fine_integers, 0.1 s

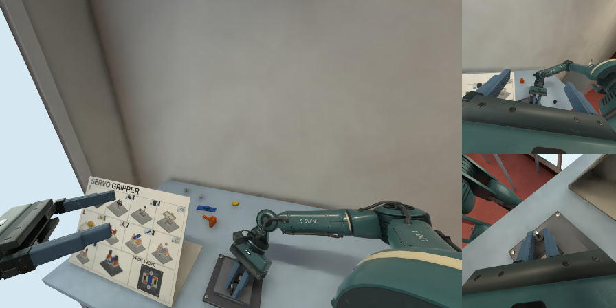R 330 -169 846, -18 69 -70, 97 25 0, 22. L 400 49 1164, 9 -99 -7, -99 -9 12, 110. Base. Camera 111 -44 1361, 81 -44 -39, -48 -88 0
32972,-16896,84603,-14929,-19336,-6242,2162,39980,4920,116411,13780,-11204,11506,11000,0,0,0

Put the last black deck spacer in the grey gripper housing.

33010,-17136,85219,-14931,-19346,-6234,2962,39981,4917,116414,13778,-11204,11509,11000,8,15,-1
